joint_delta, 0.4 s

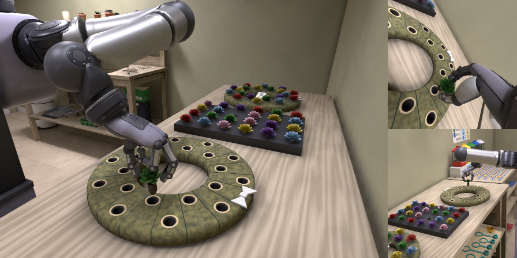R joints 113 57 -102 131 119 -93 -118, -59 -487 953, 0 -1 -100, 28 -96 1, 36, tips 13 15 104, 19 63 105, 6 63 105, -8 36 48. Torso joints 769. Base. Camera -339 -690 1177, 84 37 -39, 40 -91 1

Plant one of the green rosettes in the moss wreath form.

R518521562491544547456485t501507499i500497500m500497499r500500500 B500500500
